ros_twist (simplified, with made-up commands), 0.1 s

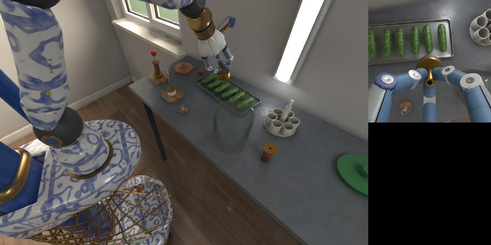R 603 73 219, 44 3 -90, -33 -92 -20, 7, tips 0 -12 145, 11 6 145, -9 5 145. Base. Camera 293 -421 572, 18 64 -75, 93 -37 -9

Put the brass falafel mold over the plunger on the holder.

twist: {linear: {x: -0.151, y: 0.187, z: 0.001}, angular: {x: -0.04, y: 0.06, z: 0.40}}
gripper: {position: 0.000}
thumb: {thumb_x: 0.000, thumb_y: 0.000, thumb_z: 0.000}
index: {index_x: 0.000, index_y: 0.000, index_z: 0.000}
middle: {middle_x: 0.000, middle_y: 0.000, middle_z: 0.000}
cmd_vel: {linear: {x: 0.000, y: 0.000}, angular: {z: 0.00}}
